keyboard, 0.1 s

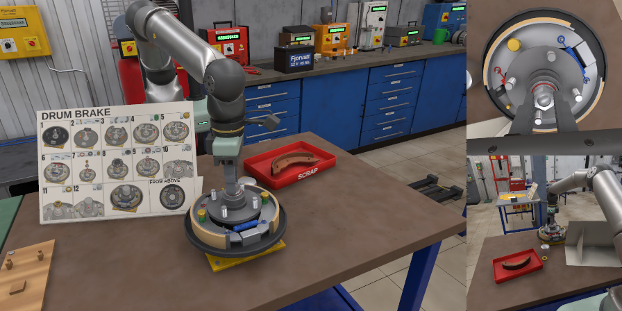R -22 344 555, 0 100 0, -13 0 -99, 23. Camera 487, -3 44 90, 100 6 0

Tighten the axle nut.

> e12 x23
